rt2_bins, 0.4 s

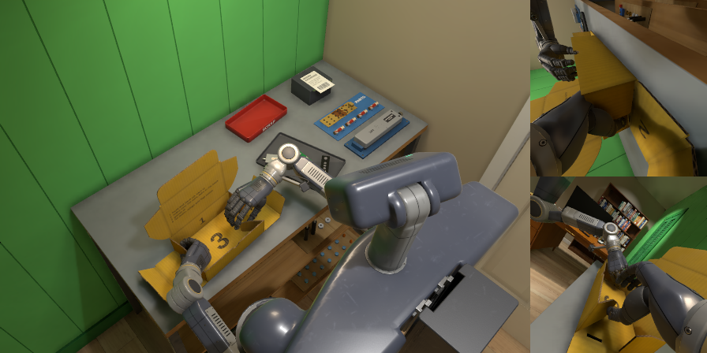R 468 -31 75, -4 57 -82, -6 82 57, 50, tips 15 15 124, 21 80 125, 4 80 125, -13 80 122, -28 83 109. L 521 146 24, 82 8 -57, -4 100 9, 0, tips 16 -40 124, 20 -53 126, 5 -52 124, -12 -51 121, -27 -49 109. Base. Camera -107 391 1147, 48 -42 -77, -67 -74 -1

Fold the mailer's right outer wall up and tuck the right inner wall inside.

0 136 92 137 128 128 128 120 128 127 128 128 128 128 128 128 128 128 128 128 128 128 128 128 128 128 128 128 128 255 128 128 128 128 128 128 128 128 128 128 128 128 128 128 128 128 128 128
